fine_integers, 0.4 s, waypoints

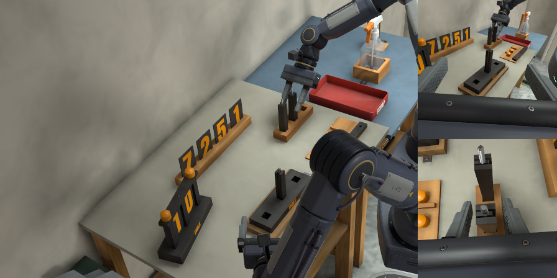R 504 -258 91, 17 69 -70, 97 -25 0, 42. L 373 333 241, 29 -95 -12, -96 -29 0, 110. Base. Camera 56 1143 1259, 36 -67 -65, -92 -37 -13
50401,-25760,9148,-20029,-15469,-8292,4241,37299,33277,24075,15274,-11319,13539,11000,0,0,0

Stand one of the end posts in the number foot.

50352,-25765,9185,-20069,-15541,-8304,16,37293,33272,24075,15264,-11309,13544,11000,-8,-22,0
